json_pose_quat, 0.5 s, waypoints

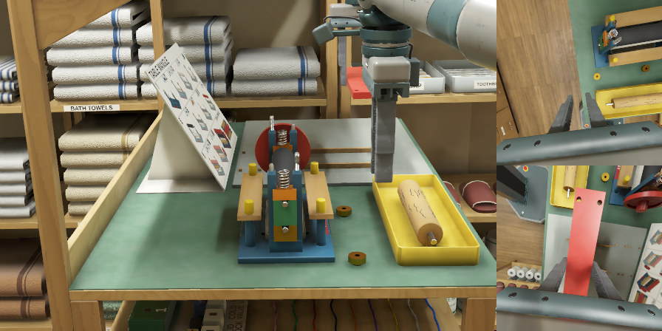R 555 -353 206, -1 0 -100, 100 5 -1, 58. L 553 233 188, 1 0 -100, 6 -100 0, 31. Base. Camera 639 1187 504, 11 -95 -31, -99 -10 -4
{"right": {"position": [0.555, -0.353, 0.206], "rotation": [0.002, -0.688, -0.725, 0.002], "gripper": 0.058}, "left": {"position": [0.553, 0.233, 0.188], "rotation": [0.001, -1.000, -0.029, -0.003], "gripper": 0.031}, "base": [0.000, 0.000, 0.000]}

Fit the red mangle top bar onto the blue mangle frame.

{"right": {"position": [0.639, -0.159, 0.221], "rotation": [-0.001, -0.686, -0.728, 0.002], "gripper": 0.047}, "left": {"position": [0.553, 0.234, 0.188], "rotation": [0.000, -1.000, -0.029, -0.003], "gripper": 0.030}}
